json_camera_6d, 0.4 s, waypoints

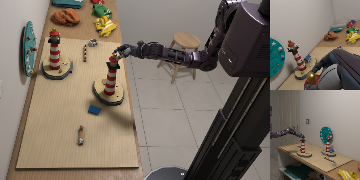R -94 -167 1350, -89 46 6, -29 -66 70, 16, tips 12 20 104, 13 59 106, 5 36 62, -8 33 55, -18 33 49. Base. Camera 1032, 17 -75 -64
{"arm": {"position": [-0.094, -0.167, 1.350], "rotation": [-0.357, -0.602, -0.714, -0.290, -0.655, 0.697], "gripper": 0.016, "thumb": [0.012, 0.020, 0.104], "index": [0.013, 0.059, 0.106], "middle": [0.005, 0.036, 0.062], "ring": [-0.008, 0.033, 0.055], "little": [-0.018, 0.033, 0.049]}, "base": [0.000, 0.000, 0.000]}

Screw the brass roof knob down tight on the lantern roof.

{"arm": {"position": [-0.095, -0.168, 1.351], "rotation": [-0.358, -0.602, -0.714, -0.290, -0.655, 0.697], "gripper": 0.008, "thumb": [0.013, 0.024, 0.105], "index": [0.013, 0.051, 0.105], "middle": [0.005, 0.036, 0.062], "ring": [-0.008, 0.033, 0.055], "little": [-0.017, 0.032, 0.050]}, "base": [0.000, 0.000, 0.000]}
